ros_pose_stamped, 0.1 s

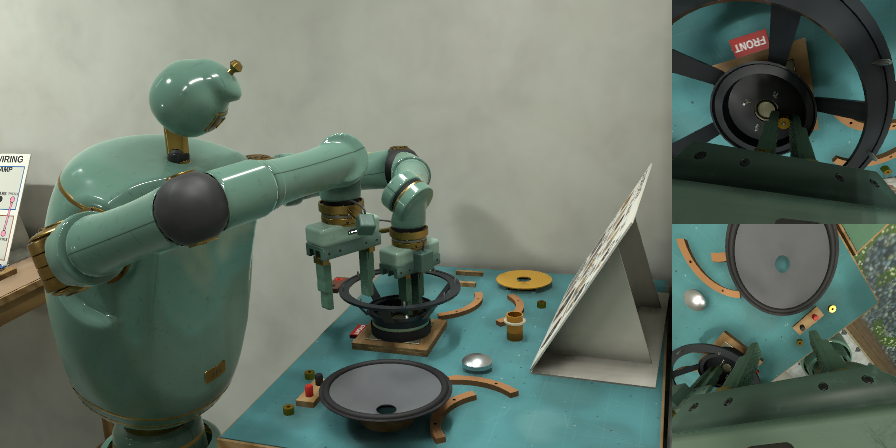R 453 -7 166, 0 0 -100, -39 -92 0, 68. L 449 232 56, 0 0 -100, 34 94 0, 16. Base. Camera 1061 -1049 616, -49 83 -27, 87 49 -7
right_pose: {position: {x: 0.4528, y: -0.0073, z: 0.1656}, orientation: {x: -0.980, y: 0.200, z: -0.001, w: 0.001}}
right_gripper: {position: 0.0680}
left_pose: {position: {x: 0.4485, y: 0.2321, z: 0.0558}, orientation: {x: -0.174, y: -0.985, z: 0.000, w: 0.001}}
left_gripper: {position: 0.0161}
base: {forward: 0.0000, left: 0.0000, turn_left: 0.000}

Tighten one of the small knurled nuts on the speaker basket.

right_pose: {position: {x: 0.4528, y: -0.0075, z: 0.1655}, orientation: {x: -0.980, y: 0.200, z: -0.001, w: 0.001}}
left_pose: {position: {x: 0.4490, y: 0.2317, z: 0.0562}, orientation: {x: -0.197, y: -0.980, z: 0.000, w: 0.001}}
left_gripper: {position: 0.0000}
